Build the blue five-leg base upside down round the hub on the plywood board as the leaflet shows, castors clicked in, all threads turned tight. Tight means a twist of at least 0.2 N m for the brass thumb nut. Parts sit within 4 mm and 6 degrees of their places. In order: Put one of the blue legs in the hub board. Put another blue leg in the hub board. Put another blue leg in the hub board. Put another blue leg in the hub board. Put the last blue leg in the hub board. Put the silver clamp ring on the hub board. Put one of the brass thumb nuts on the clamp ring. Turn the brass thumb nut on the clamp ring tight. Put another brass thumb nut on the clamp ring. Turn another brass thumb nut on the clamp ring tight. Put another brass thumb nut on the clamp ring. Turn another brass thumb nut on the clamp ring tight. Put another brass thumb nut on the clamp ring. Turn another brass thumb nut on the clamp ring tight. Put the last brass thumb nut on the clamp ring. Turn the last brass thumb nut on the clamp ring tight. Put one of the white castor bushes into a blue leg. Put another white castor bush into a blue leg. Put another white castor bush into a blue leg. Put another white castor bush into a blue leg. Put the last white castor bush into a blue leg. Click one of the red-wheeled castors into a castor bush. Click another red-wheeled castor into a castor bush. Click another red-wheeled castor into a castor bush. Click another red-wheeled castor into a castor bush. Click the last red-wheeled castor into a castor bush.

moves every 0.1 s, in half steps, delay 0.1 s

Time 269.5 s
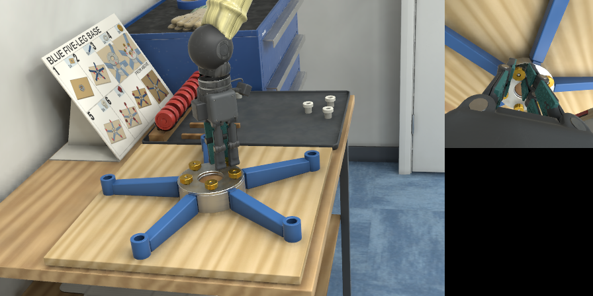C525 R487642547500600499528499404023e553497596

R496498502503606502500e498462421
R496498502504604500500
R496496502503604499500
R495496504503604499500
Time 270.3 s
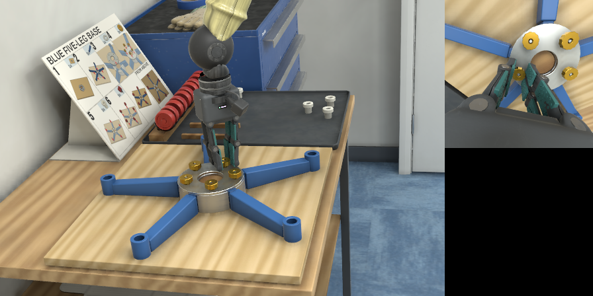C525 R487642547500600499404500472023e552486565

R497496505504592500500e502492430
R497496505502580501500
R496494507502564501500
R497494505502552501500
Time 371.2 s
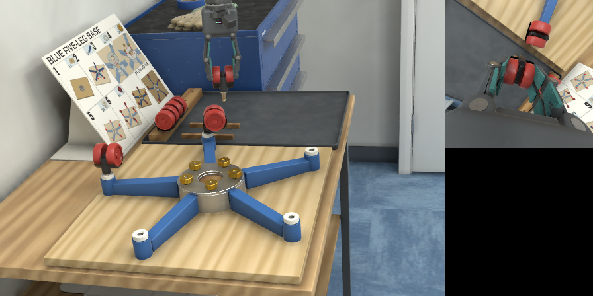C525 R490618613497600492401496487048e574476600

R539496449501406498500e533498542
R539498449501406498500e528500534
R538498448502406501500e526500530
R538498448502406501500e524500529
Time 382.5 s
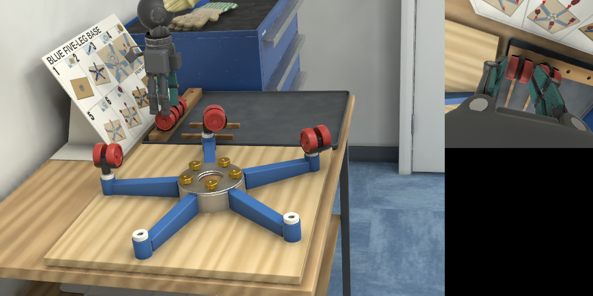C525 R450639625494600501526501596054e563534638

R498524499
R500514500
hold
hold
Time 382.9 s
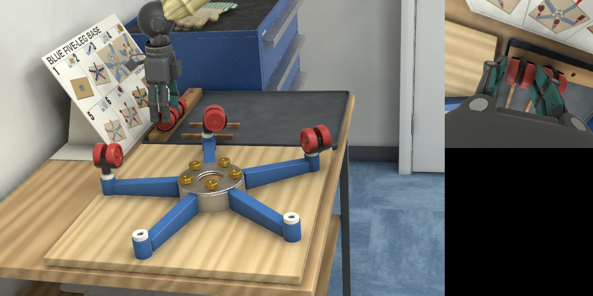C525 R450643624494600502527500596054e561536637

R499512502
R499512502497500501496
R499510502
hold
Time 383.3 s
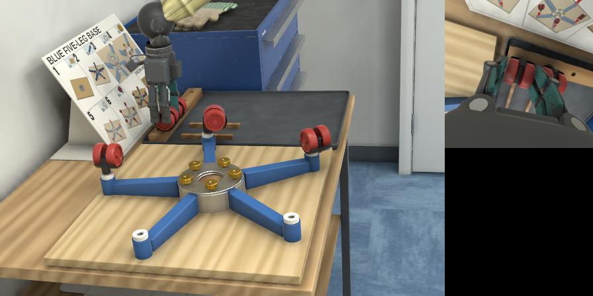C525 R450643624495600502527499596052e561536636

R499506502499498502500
hold
hold
R499506502497498501490
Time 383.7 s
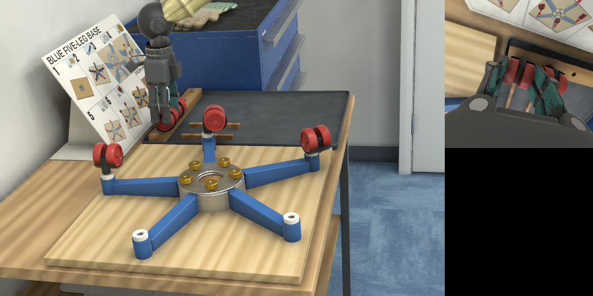C525 R450644624495600502527499596050e561536636

R499506502497498501490
R499506502499500502490
R499506502499500502490
R500500500499498502490
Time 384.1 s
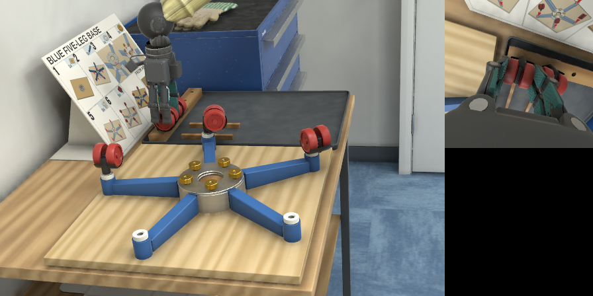C525 R450644624495600502527499596048e561536636

R503490499499498502490
R503478499e514494511
R503464499
R502456497
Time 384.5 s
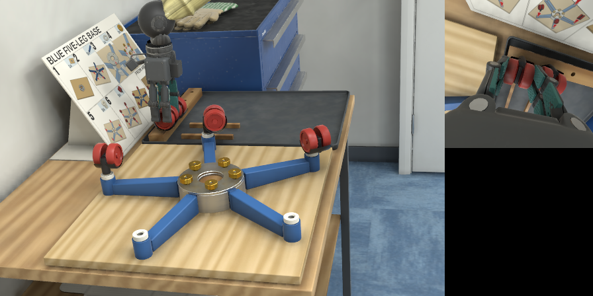C525 R451642624494600501526500596048e563535638

R503450492
R510448476498502499500
R524448447498504499500
R540456419500516500500e516450493
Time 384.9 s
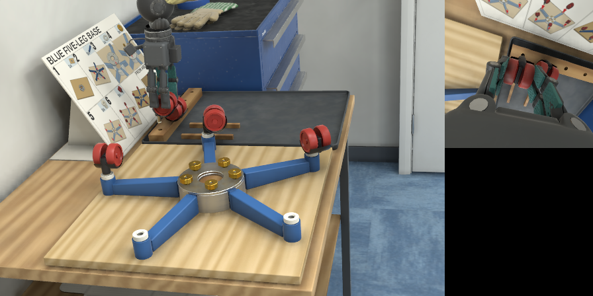C525 R452632622494600501527501596048e566530638

R549464396501532498500e512444484
R554470385499548497500
R556476382498560496500
R556480382498566496500
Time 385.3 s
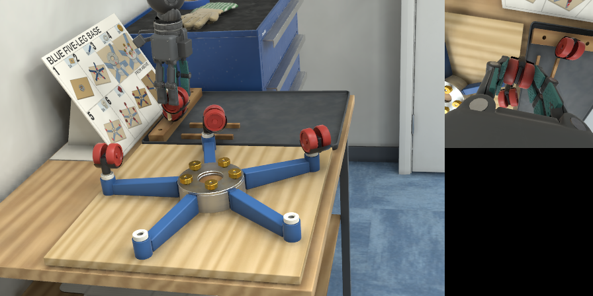C525 R461624602494600502547501588048e568517635

R556482382499566497500e492438445
R557484380498568499500
R557486380498568499500
R557486380497568498500
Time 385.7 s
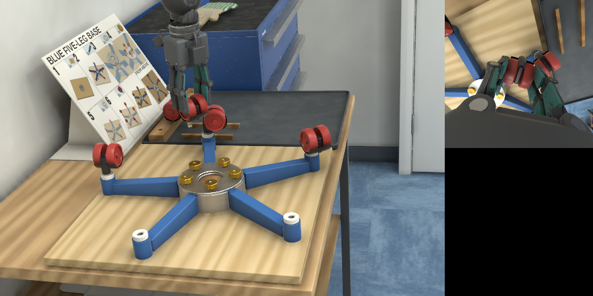C525 R473621576496600504584501555048e567503623

R557488380497568498500e487442419
R557492380498568499500e487444412
R556494382498568499500
R554496380498568499500
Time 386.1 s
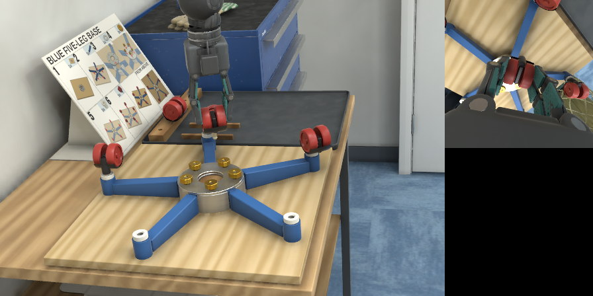C525 R485619550498600503600502507048e564489604

R555498379497568501500
R555500379497568501500
R557502380497568501500
R556506382497562501500e506466374
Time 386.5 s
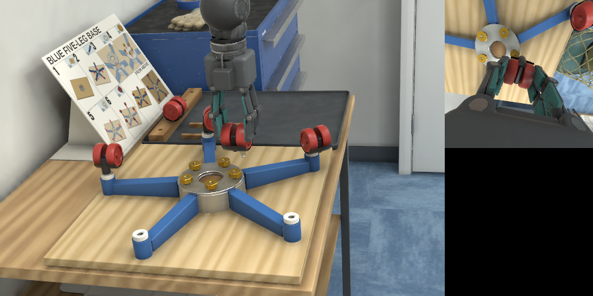C525 R497618525499600503591502458048e563477578

R554512380497556501500e507476377
R549520392497542501500
R543528409498524499500
R530528434498510499500
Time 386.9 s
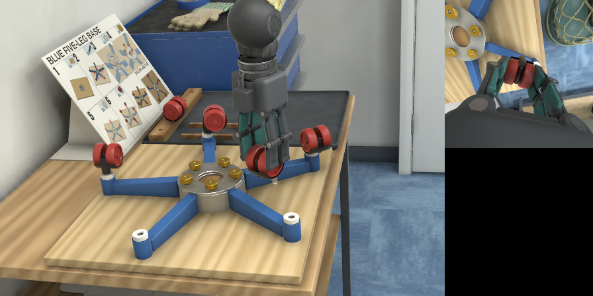C525 R508622500499600502566502425048e564471550

R516526460
R506520483
hold
R500502500
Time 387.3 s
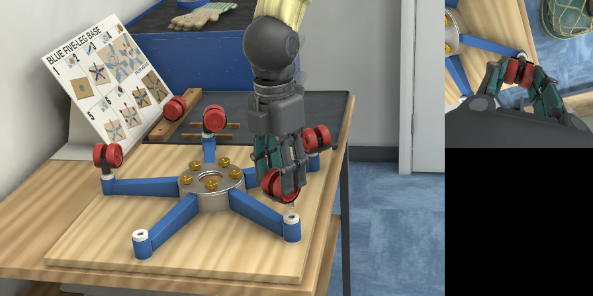C525 R513627490500600501563501422048e563473540

hold
hold
hold
R499500497501500503500
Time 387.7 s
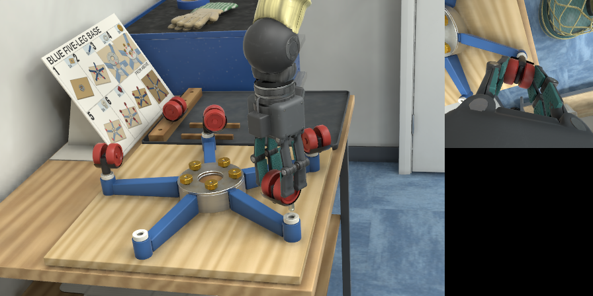C525 R513628490500600501563501422048e562473540

R499502494500502504500
R502504494
R500508496
R500510500
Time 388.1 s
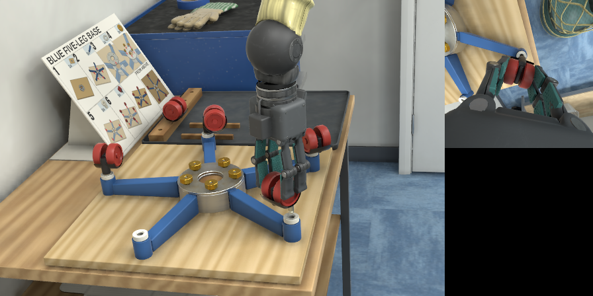C525 R513628489498600501562502422048e563473537

R500510500
R501510498
R501512498
R500510500
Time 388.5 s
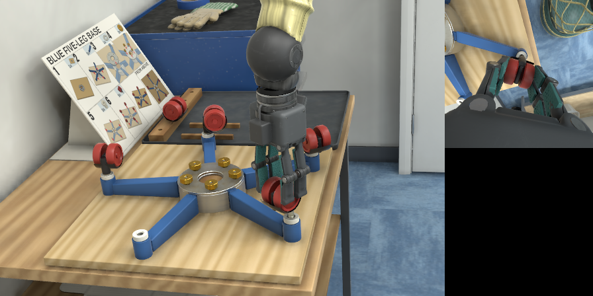C525 R513631489498600501562502422048e562474536

R500510500
R501508498
R501508498
R500508500
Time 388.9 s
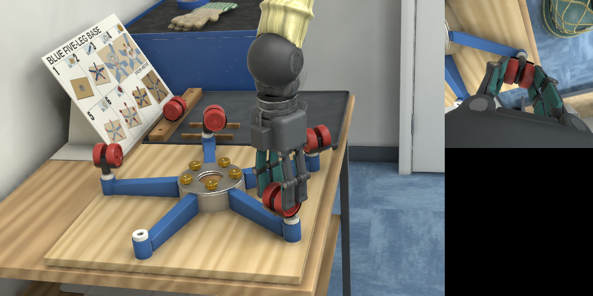C525 R513633489498600501562502422048e561475535

R500510500
R500510500
R500510500
R500510500
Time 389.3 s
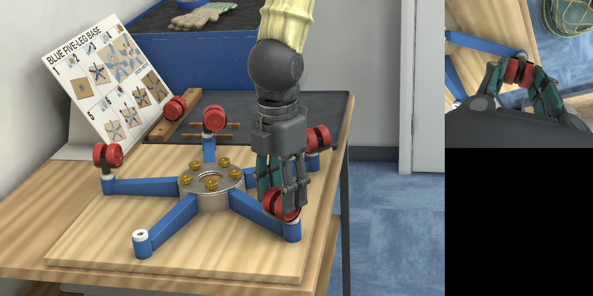C525 R513635489498600501562502422048e560477534

R500514500499500502500
R500518500
R500522500
R500500500500500500500
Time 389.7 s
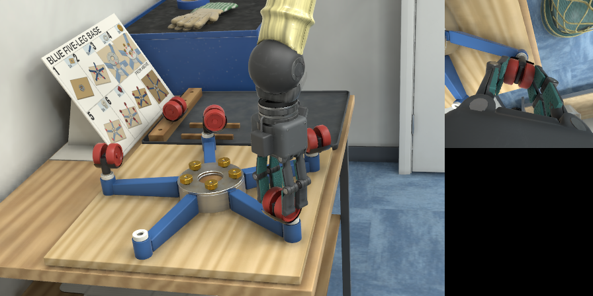C525 R513636489497600501562502422048e559477533

hold
hold
hold
hold
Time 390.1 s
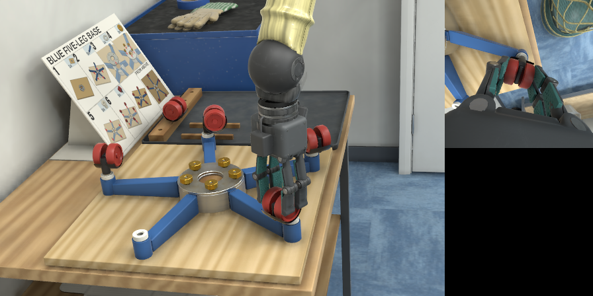C525 R513636489497600501562502422048e560477533

hold
R500496500
R500494500
hold
hold
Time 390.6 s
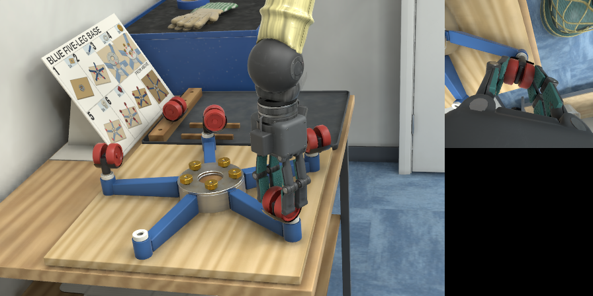C525 R513635489498600500562502422048e560477534

hold
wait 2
R500500500
R500502500
hold
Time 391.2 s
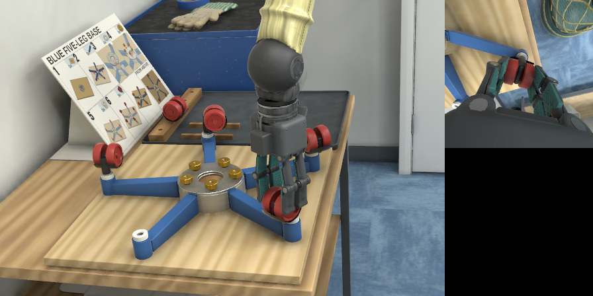C525 R513635489498600501562502422048e559477534

hold
hold
R500500500500500500511
hold
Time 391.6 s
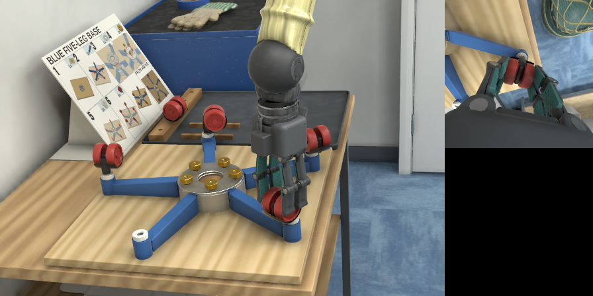C525 R513636489498600501562502422048e560477533

hold
hold
R502488501
R502466501
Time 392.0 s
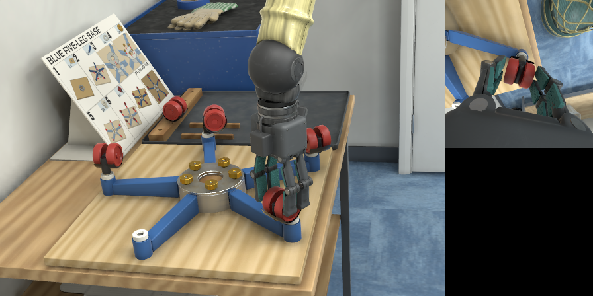C525 R513635489498600501562502422059e560477533

R500448504
R495440511
R487446532500498500500
R474456564500494500500
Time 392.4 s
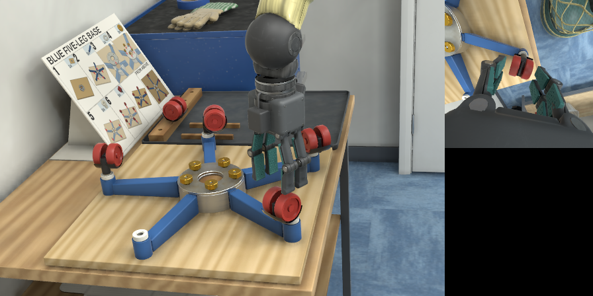C525 R512624491497600501562503422059e564471538

R465470594499482497500
R457480610499468497500
R454490618501456498500e490524636
R454494618501448498500
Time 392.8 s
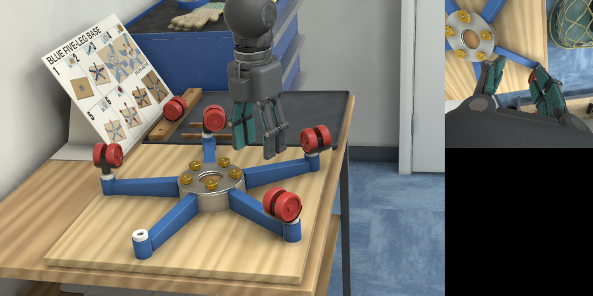C525 R504618512498600500575501434059e566470559

R454496618501442498500
R454500618503440499500
R454502618503440499500
R454504618503442499500
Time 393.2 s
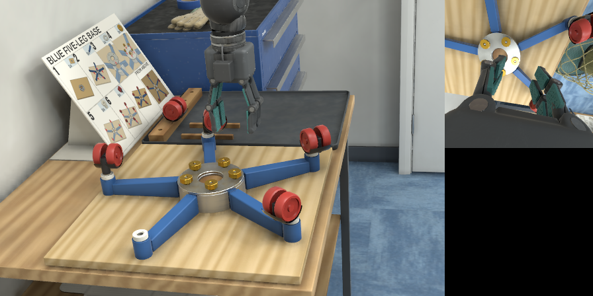C525 R494617537499600500596501472059e565479589

R454506618503442499500e509556602
R454508618504440500500e511558595
R452508617504440500500e512556586
R454510615503442499500e513556577
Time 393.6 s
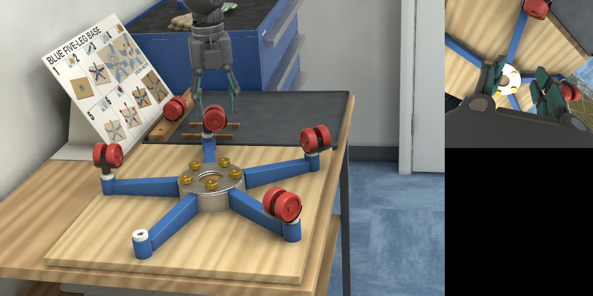C525 R485619564499600502599500516059e568491612

R454510615504442500500e513556570
R452514617503440502500
R452514617503440502500
R454514615503442502500
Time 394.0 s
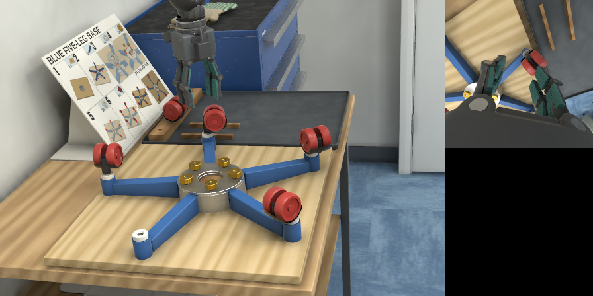C525 R475621590499600503582499557059e571504629

R453514612503442502500
R452518614503440502500e507560542
R452522614503444502500e503562537
R453524612502454504500e498560529
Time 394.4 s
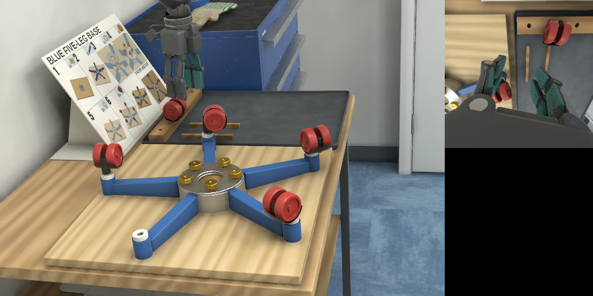C525 R465625615497600504550498587059e573516639

R458526601501466503500
R464528586501480503500
R472530560
R481528533503498502500
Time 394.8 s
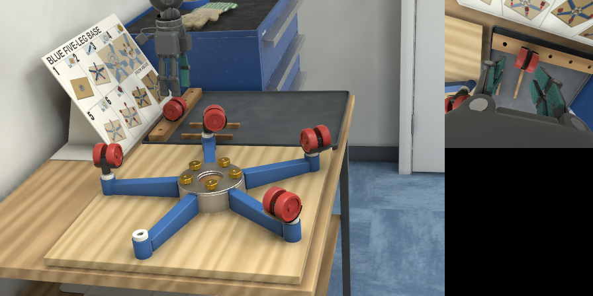C525 R457631637495600503530499595059e572529643

R490520512
hold
hold
hold
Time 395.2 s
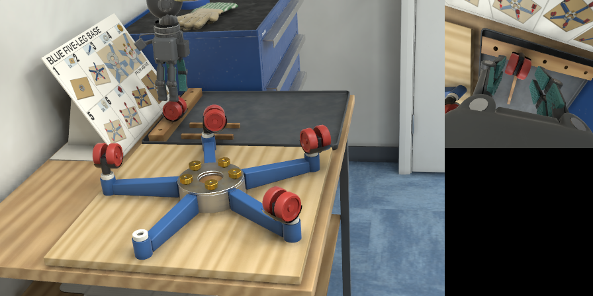C525 R455635640495600504530498595059e570532643

hold
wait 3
R499498497
hold
hold
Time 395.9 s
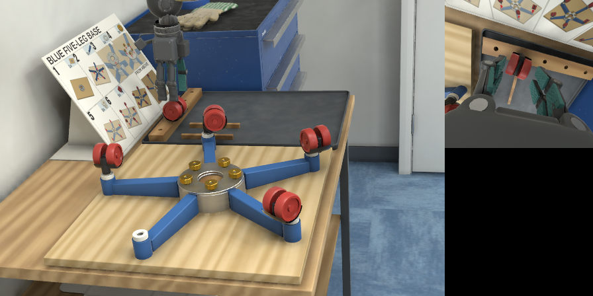C525 R455635640494600504530498595059e569532643

R501498498
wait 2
R501500498500508500500
R501504498500516500500
R499512497500514500500
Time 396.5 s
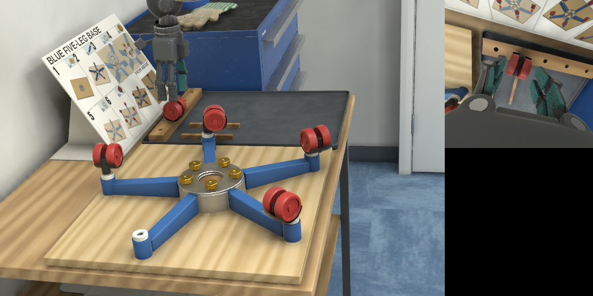C525 R455635640495600504534498594059e569532643

R498522499500510500500
R499536502
R499542502e492526502
R498536499
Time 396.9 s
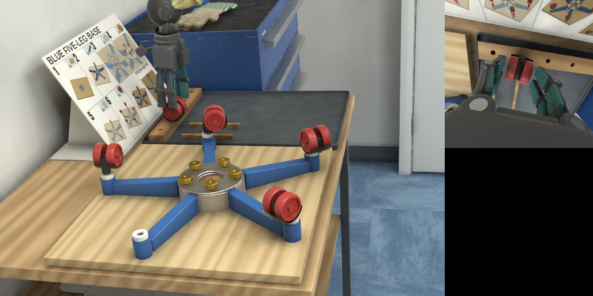C525 R455641640495600504539498592059e568534642

R498524499
hold
R501500498
hold
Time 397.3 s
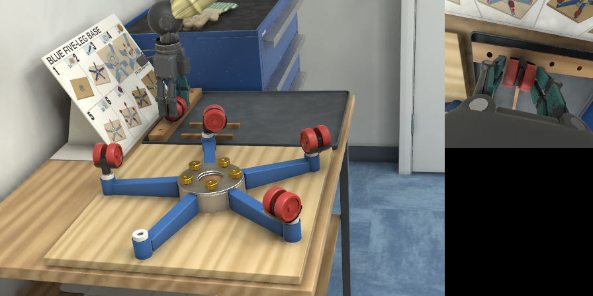C525 R455646640495600504539498592059e566537642

hold
R498500499500500500460
R501498498500500500460
R501498498500500500460
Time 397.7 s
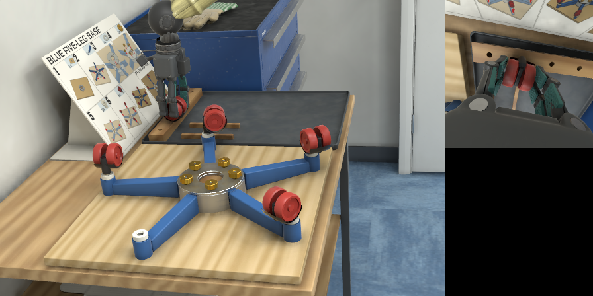C525 R455646640495600504539498592048e566537642

R501498498500500500490
R501494498500500500490
R501474498500500500490
R499452497
R499438487
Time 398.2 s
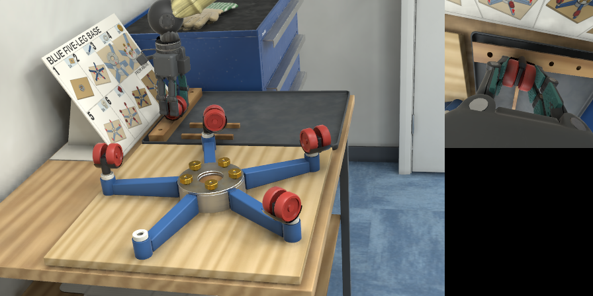C525 R455644640495600504539498592048e567536642

R499438471500502500500
R498446435500512500500e497460482
R496456401500528500500
R494464383499552497500e464434430
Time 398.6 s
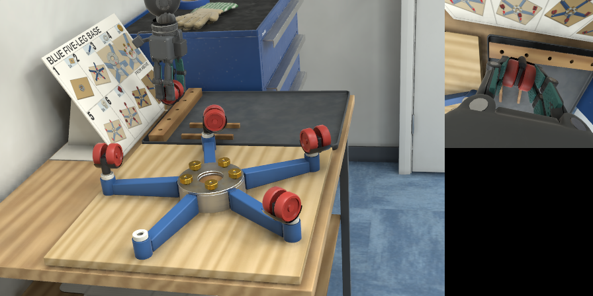C525 R454632633495600504543499590048e568528640

R494470378499572497500e457428414
R496476379498584499500e459440415
R496480382498590499500e462450417
R495482381498594499500e463456413
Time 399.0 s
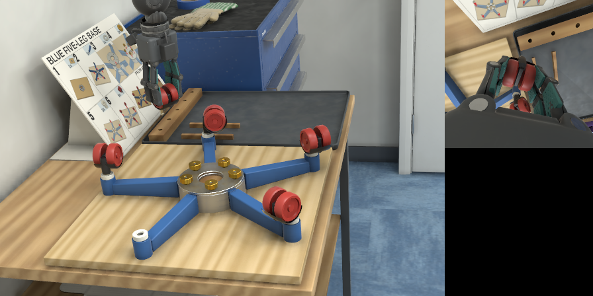C525 R453626607498600505581499559048e560514624

R494482378498596499500
R495484374497596501500
R496486375499596502500
R495488376499596502500
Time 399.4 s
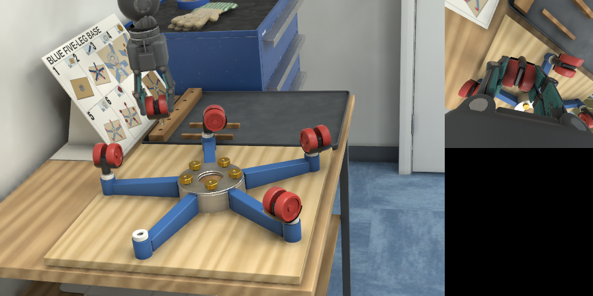C525 R452622581501600504600499492048e552505604

R493490375499596502500e476472392
R493490375499598502500
R496492375499598502500
R495494376499596502500
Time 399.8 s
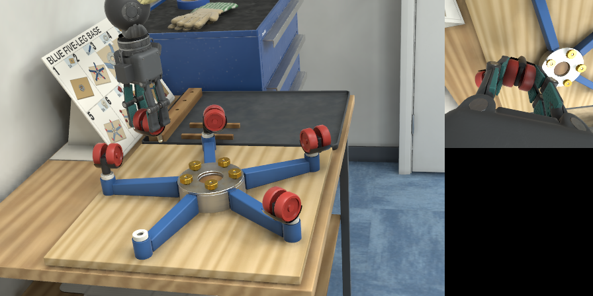C525 R450621554502600502569500428048e546498579

R493498375501596503500
R493500375501596503500
R495502374501596503500e499500374
R495508374501588503500e497512389
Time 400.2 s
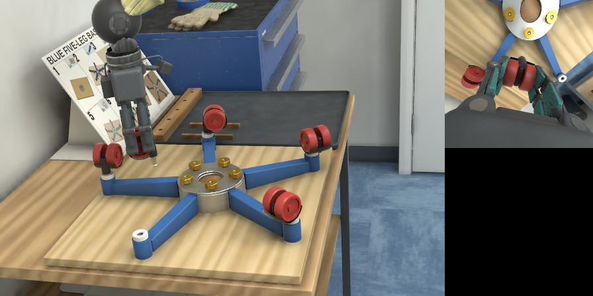C525 R449620527502600500503500400048e544495551

R495514376501578503500e497520392
R497522389499556502500e492528426
R499528405499530502500e481536474
R499530438499512502500e479534508
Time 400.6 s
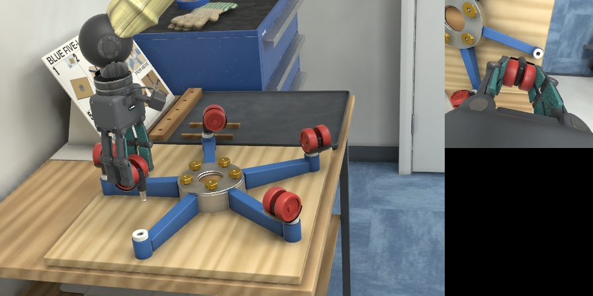C525 R448623500501600501449501414048e543499529

R498528470e482526510
R499516487e490514508
Re496506502
hold
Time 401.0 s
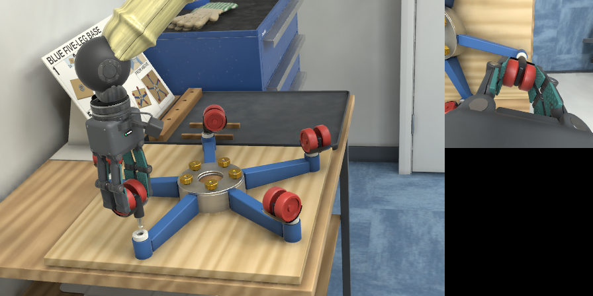C525 R447629491500600500444500417048e539505529

hold
hold
hold
hold
hold
